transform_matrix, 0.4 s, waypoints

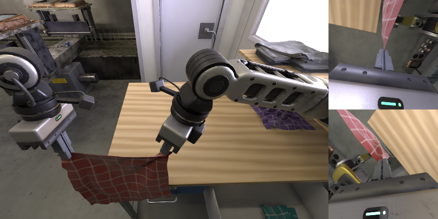R 308 -5 1058, -3 30 -95, 88 -45 -17, 2. L 301 242 1049, -18 0 -98, -98 -3 18, 2. Base. Head 0 43. Camera 123 0 1361, 73 0 -68, 0 -100 0
right matrix: 0.475 0.880 -0.025 0.308 0.842 -0.446 0.303 -0.005 0.256 -0.165 -0.953 1.058; gripper: 0.002
left matrix: 0.031 -0.984 -0.178 0.301 -1.000 -0.031 -0.004 0.242 -0.002 0.178 -0.984 1.049; gripper: 0.002
base: 0.000 0.000 0.000
head: -0.002 0.750

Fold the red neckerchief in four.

right matrix: 0.473 0.881 -0.017 0.371 0.842 -0.447 0.304 -0.003 0.260 -0.158 -0.953 1.033; gripper: 0.000
left matrix: 0.031 -0.984 -0.175 0.363 -1.000 -0.030 -0.004 0.244 -0.001 0.175 -0.985 1.024; gripper: 0.000
